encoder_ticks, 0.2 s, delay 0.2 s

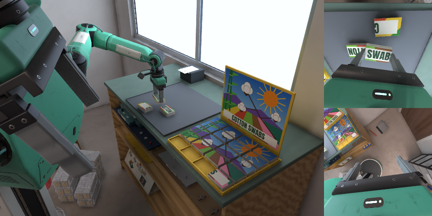R joints -1 122 45 114 -47 86 -151, 408 -297 521, 35 19 -92, 30 -95 -8, 110. L joints 75 108 -91 118 -94 75 39, 319 597 72, -1 1 -100, -49 87 1, 74. Torso joints 615. Base. Camera 537 -505 673, -15 84 -51, 99 15 -5
2035,3439,2565,3345,1513,3032,331,110,2903,3282,1010,3390,982,2898,2497,74,615,0,0,2048

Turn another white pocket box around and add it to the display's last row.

2035,3441,2566,3341,1516,3034,330,110,2875,3165,1070,3453,950,2953,2312,72,611,0,0,2048
